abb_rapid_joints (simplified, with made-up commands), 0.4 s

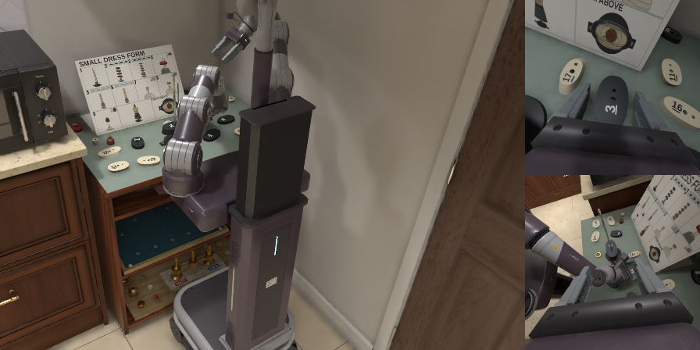R joints 25 28 -1 75 -135 -98 -112, 479 -212 1121, 5 76 -65, 100 -8 -2, 74. L joints -46 55 8 77 -81 42 -55, 565 -127 824, 75 17 -64, 23 -97 1, 76. Torso joints 600. Base. Camera -1082 803 1884, 63 -52 -58, -59 -80 7
T_ROB_R: MoveAbsJ [25.1,27.9,-1.0,74.8,-134.5,-98.1,-111.6], v10, fine, tool0;
T_ROB_R: g_MoveTo 74.1;
T_ROB_L: MoveAbsJ [-46.2,54.9,8.2,77.0,-80.5,41.6,-55.2], v10, fine, tool0;
T_ROB_L: g_MoveTo 76.0;
Set_torso [599.6];
Set_base [0.0,0.0,0.0];

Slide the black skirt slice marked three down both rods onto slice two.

T_ROB_L: MoveAbsJ [-46.3,55.0,8.6,77.0,-81.6,41.8,-54.0], v10, fine, tool0;
T_ROB_L: g_MoveTo 36.0;
Set_base [-0.2,0.0,0.0];
